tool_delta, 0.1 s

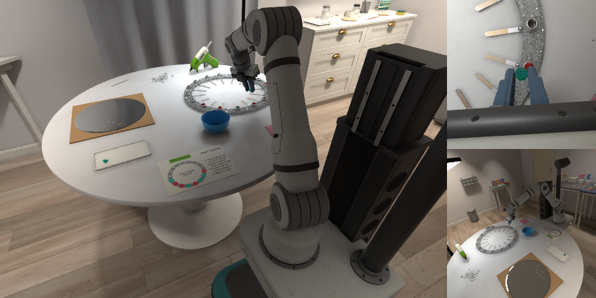R 106 460 1012, 29 92 26, 81 -9 -57, 17. Base. Camera 557, -1 62 79, 100 2 0

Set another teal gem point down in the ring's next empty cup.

R546518531502502513496 B500500500
